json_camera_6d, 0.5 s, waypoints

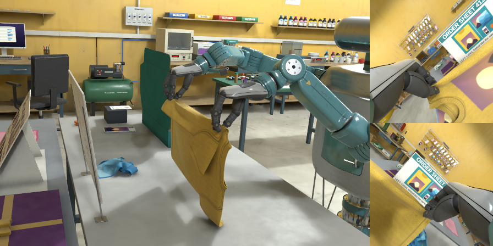R -44 -88 1235, -40 91 12, -85 -32 -42, 1, tips 15 34 125, 21 50 125, 5 50 126. L 85 8 908, -40 91 12, 85 32 43, 0, tips 15 -36 125, 21 -51 126, 5 -52 126. Base. Camera 568, 5 -96 -27
{"right": {"position": [-0.044, -0.088, 1.235], "rotation": [0.347, 0.269, -0.898, -0.849, -0.317, -0.423], "gripper": 0.001, "thumb": [0.015, 0.034, 0.125], "index": [0.021, 0.050, 0.125], "middle": [0.005, 0.050, 0.126]}, "left": {"position": [0.085, 0.008, 0.908], "rotation": [-0.349, -0.271, 0.897, 0.846, 0.321, 0.426], "gripper": 0.000, "thumb": [0.015, -0.036, 0.125], "index": [0.021, -0.051, 0.126], "middle": [0.005, -0.052, 0.126]}, "base": [0.000, 0.000, 0.000]}

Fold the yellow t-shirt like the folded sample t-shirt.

{"right": {"position": [-0.060, -0.125, 1.218], "rotation": [0.348, 0.266, -0.899, -0.812, -0.394, -0.431], "gripper": 0.000, "thumb": [0.017, 0.051, 0.120], "index": [0.021, 0.040, 0.122], "middle": [0.005, 0.045, 0.123]}, "left": {"position": [0.068, -0.028, 0.891], "rotation": [-0.349, -0.269, 0.898, 0.810, 0.395, 0.433], "gripper": 0.000, "thumb": [0.016, -0.054, 0.120], "index": [0.020, -0.040, 0.121], "middle": [0.005, -0.047, 0.123]}, "base": [0.000, 0.000, 0.000]}
